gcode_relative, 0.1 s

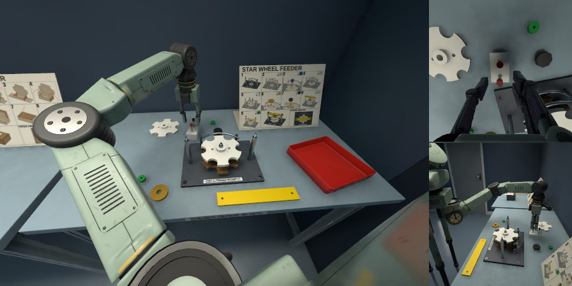R 760 -170 100, 0 0 -100, -55 -84 0, 49. Base. Head -25 43. Camera 231 -35 461, 66 -31 -69, -43 -90 0

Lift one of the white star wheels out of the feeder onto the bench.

G91 G1 X-13.7 Y-3.0 Z10.1 A0.0 B0.0 C-6.4 S48.7
